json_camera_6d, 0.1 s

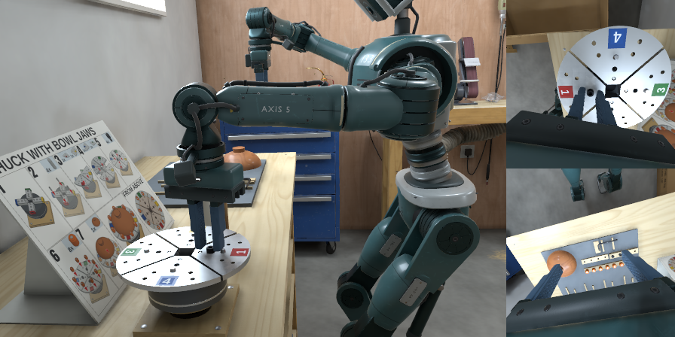R 29 -226 1284, 6 96 26, -13 27 -96, 110. L -67 112 664, 6 96 26, -93 -4 37, 20. Base. Camera 403, -6 -96 -26
{"right": {"position": [0.029, -0.226, 1.284], "rotation": [0.990, -0.022, -0.138, -0.128, 0.266, -0.955], "gripper": 0.110}, "left": {"position": [-0.067, 0.112, 0.664], "rotation": [-0.366, 0.264, -0.892, -0.929, -0.044, 0.368], "gripper": 0.020}, "base": [0.000, 0.000, 0.000]}

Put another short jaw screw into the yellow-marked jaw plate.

{"right": {"position": [0.029, -0.226, 1.284], "rotation": [0.990, -0.022, -0.138, -0.128, 0.266, -0.955], "gripper": 0.110}, "left": {"position": [-0.067, 0.104, 0.662], "rotation": [-0.358, 0.265, -0.896, -0.932, -0.042, 0.360], "gripper": 0.020}, "base": [0.000, 0.000, 0.000]}
